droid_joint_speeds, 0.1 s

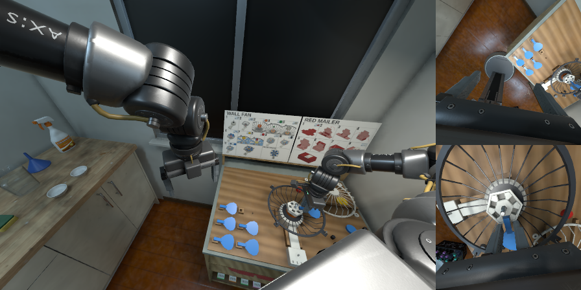R joints 83 85 -116 114 -61 -13 58, 298 -534 989, -2 0 -100, 84 -54 -2, 22. L joints 139 -10 -113 106 -44 37 -148, 382 -62 1302, 0 0 -100, 0 -100 0, 110. Torso joints 930. Base. Head -22 39. Camera 130 -33 1637, 72 -29 -63, -37 -93 0

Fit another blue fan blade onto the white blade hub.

[0.27, 0.12, 0.28, 0.32, -0.57, 0.10, -0.68, 0.80, 0.00, 0.00, 0.00, -0.01, 0.00, 0.00, -0.01, 0.00, 0.000, 0.000, 0.000, 0.00, 0.00, 0.00]
